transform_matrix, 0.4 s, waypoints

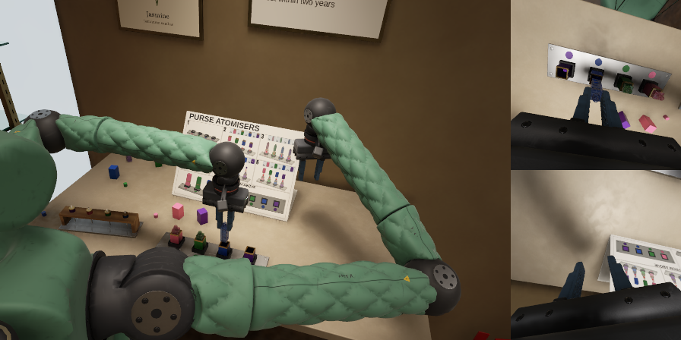R 529 -665 1032, 0 0 -100, 0 100 0, 40. L 394 -394 976, 0 1 -100, 41 91 1, 18. Base. Camera -342 -317 1638, 82 -17 -54, -16 -99 6
right matrix: -1.000 0.001 0.002 0.529 0.001 1.000 0.001 -0.665 -0.002 0.001 -1.000 1.032; gripper: 0.040
left matrix: -0.911 0.412 0.001 0.394 0.412 0.911 0.005 -0.394 0.001 0.005 -1.000 0.976; gripper: 0.018
base: 0.000 0.000 0.000

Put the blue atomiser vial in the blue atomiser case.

right matrix: -1.000 0.001 0.002 0.529 0.001 1.000 0.001 -0.664 -0.002 0.001 -1.000 1.032
left matrix: -0.910 0.414 0.000 0.393 0.414 0.910 0.004 -0.395 0.002 0.004 -1.000 0.971; gripper: 0.008
